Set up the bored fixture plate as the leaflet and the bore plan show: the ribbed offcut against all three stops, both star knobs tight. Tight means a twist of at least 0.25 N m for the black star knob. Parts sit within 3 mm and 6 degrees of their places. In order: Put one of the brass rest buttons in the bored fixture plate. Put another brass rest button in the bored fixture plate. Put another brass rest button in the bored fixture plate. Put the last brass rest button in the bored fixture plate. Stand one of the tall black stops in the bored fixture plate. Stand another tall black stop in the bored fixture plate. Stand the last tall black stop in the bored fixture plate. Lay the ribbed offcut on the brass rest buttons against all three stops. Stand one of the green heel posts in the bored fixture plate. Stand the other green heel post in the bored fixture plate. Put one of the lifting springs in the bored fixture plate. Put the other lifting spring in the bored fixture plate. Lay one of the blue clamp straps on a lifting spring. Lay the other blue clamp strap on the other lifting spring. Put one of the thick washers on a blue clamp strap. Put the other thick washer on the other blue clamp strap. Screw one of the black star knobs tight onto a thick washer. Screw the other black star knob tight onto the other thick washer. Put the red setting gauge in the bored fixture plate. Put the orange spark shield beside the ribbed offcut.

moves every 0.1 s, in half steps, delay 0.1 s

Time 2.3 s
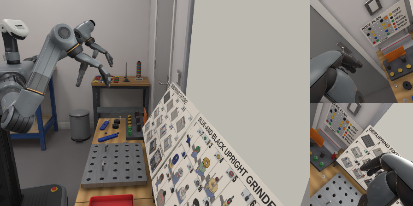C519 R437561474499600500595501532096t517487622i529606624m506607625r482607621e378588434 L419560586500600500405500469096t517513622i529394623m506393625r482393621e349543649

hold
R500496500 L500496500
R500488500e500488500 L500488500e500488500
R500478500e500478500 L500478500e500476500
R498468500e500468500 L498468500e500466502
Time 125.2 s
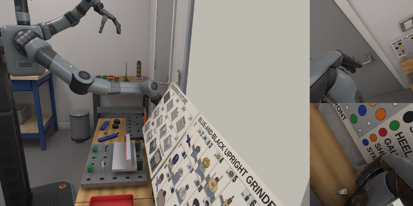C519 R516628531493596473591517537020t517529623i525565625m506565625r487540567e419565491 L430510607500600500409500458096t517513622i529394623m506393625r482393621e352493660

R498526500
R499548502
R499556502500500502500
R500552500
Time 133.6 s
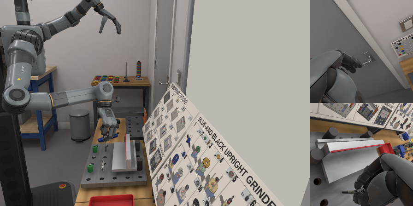C519 R449625477472596500560517422005t516535623i524555624m506557624r486543556e369575450 L430511607500600500409500458096t517513622i529394623m506393625r482393621e352493660

hold
R498490500
R498482500
R500486500
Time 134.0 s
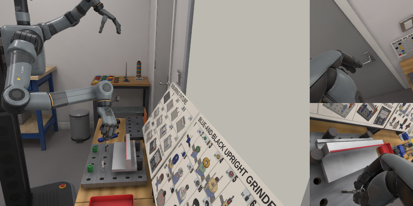C519 R449623478472596500560517422005t516535623i524555624m506557624r486543556e369575450 L430510607500600500409500458096t517513622i529394623m506393625r482393621e352493660

hold
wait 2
R500502500
R500506498
R499510496
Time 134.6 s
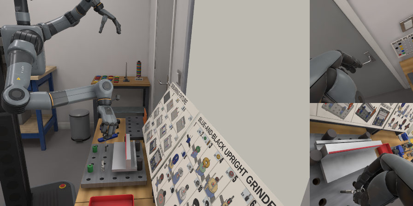C519 R449622478472596500560517422005t516535623i524555624m506557624r486543556e369575450 L430511607500600500409500458096t517513622i529394623m506393625r482393621e352493660

R499510496
R500510500
R500510502t502511498m500493497
R500510500
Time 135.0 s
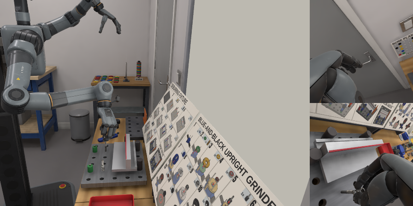C519 R449625477472596500560517422005t516535623i524555624m506557624r486543556e368575450 L430510607500600500409500458096t517513622i529394623m506393625r482393621e352493660

R500500500
hold
Rt501512496i500497499m500494497
R500500500
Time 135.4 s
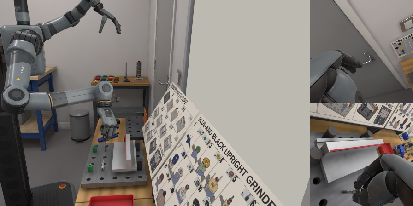C519 R449625477472596500560517422005t518534624i524555624m506556624r486543556e368575450 L430511607500600500409500458096t517513622i529394623m506393625r482393621e352493660

hold
hold
R498490500
R500484500
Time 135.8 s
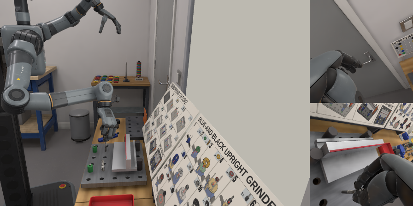C519 R449625477472596500560517422005t518535624i524556624m506557624r486543556e368575450 L430511607500600500409500458096t517513622i529394623m506393625r482393621e352493660

R500486500t499511497
hold
hold
hold
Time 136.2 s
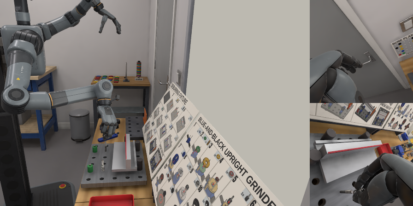C519 R449622477472596500560517422005t517535624i524556624m506557624r486543556e368575450 L430511607500600500409500458096t517513622i529394623m506393625r482393621e352493660

R500502500
R499506502
R497510505
R499510502
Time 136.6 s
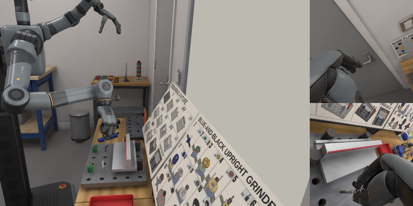C519 R449623477472596500560517422005t517535624i524556624m506557624r486543556e368575450 L430511607500600500409500458096t517513622i529394623m506393625r482393621e352493660

R498510500
R500510500
R500510500
R500500500
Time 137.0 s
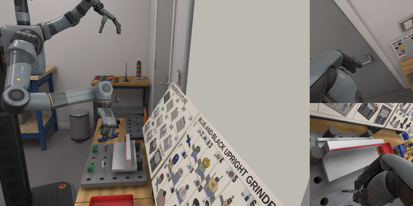C519 R449625478472596500560517422005t517535624i524555624m506557624r486543556e368576450 L430510607500600500409500458096t517513622i529394623m506393625r482393621e352493660

hold
hold
hold
hold
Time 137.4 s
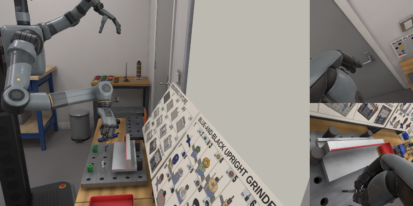C519 R449625478472596500560517422005t517535624i524555624m506557624r486543556e368576450 L430511607500600500409500458096t517513622i529394623m506393625r482393621e352493660

hold
R500490500t500508497i500499499m500496498
R500482500
R500486500
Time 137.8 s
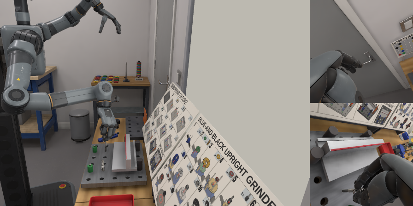C519 R449623478472596500560517422005t517535624i524556624m506557624r486543556e368575450 L430511607500600500409500458096t517513622i529394623m506393625r482393621e352493660

Rm500495498
hold
hold
hold
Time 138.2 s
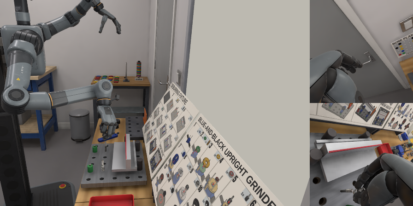C519 R448622478472596500560517422005t517535623i524556624m506558624r486543556e368575450 L430510607500600500409500458096t517513622i529394623m506393625r482393621e352493660

hold
R502502500
R504504501
R504508501
R502510500
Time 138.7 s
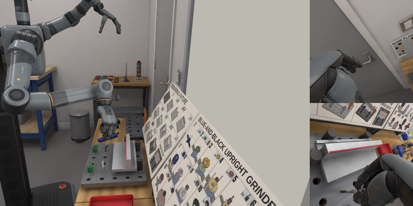C519 R449623478472596500560517422005t517535623i524556624m506558624r486543556e369575450 L430510607500600500409500458096t517513622i529394623m506393625r482393621e352493660

R500510500
R498510500
R500510500
R500512498
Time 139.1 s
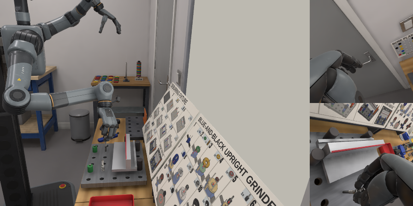C519 R449625478472596500560517422005t517535623i524556624m506558624r486543556e369576451 L430511607500600500409500458096t517513622i529394623m506393625r482393621e352493660

R500512500
R500512500
R498510500
R498510500
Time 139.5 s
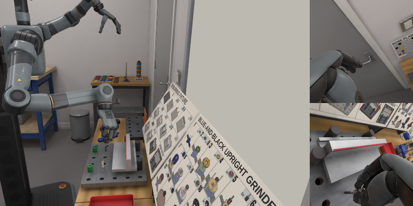C519 R450628478472596500560517422005t517535623i524556624m506558624r486543556e368576451 L430511607500600500409500458096t517513622i529394623m506393625r482393621e352493660

R498510500
R500510500
R500512500
R500512502
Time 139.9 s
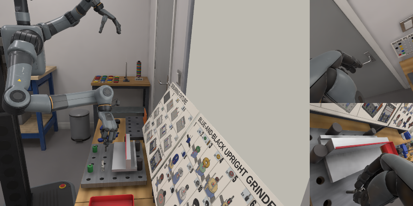C519 R449630478472596500560517422005t517535623i524556624m506558624r486543556e368577451 L430511607500600500409500458096t517513622i529394623m506393625r482393621e352493660

R500510500
R500510500
R500512500
R500512500
